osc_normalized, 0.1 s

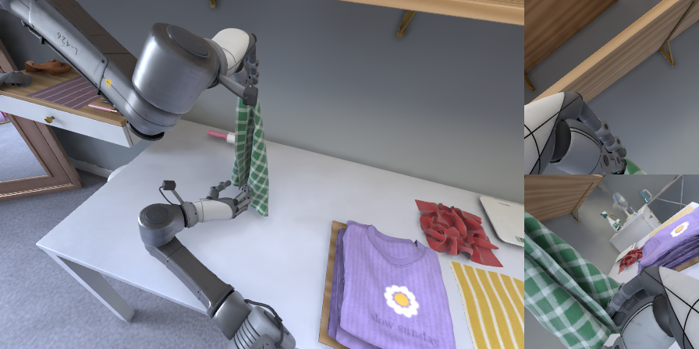R 636 12 172, 98 -1 -20, -1 -100 0, 34, tips 14 25 134, 25 76 135, 6 76 136, -11 76 131. L 660 -8 478, 65 -1 -76, -76 0 -65, 0, tips 17 -42 135, 26 -54 136, 8 -55 136, -11 -52 131. Base. Camera 198 -170 673, 71 17 -69, 31 -95 8

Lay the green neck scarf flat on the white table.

[0.002, -0.005, 0.005, 0.000, 0.000, 0.000, 0.53, 0.000, 0.000, 0.000, 0.000, 0.000, 0.000, 0.000, 0.000, 0.000, 0.000, -0.007, 0.000, 0.000, 0.000, 0.000, 0.000, 0.000, 0.000, 1.00, 0.000, 0.000, 0.000, 0.000, 0.000, 0.000, 0.000, 0.000, 0.000, 0.000, 0.000, 0.000, 0.000, 0.000, 0.000]
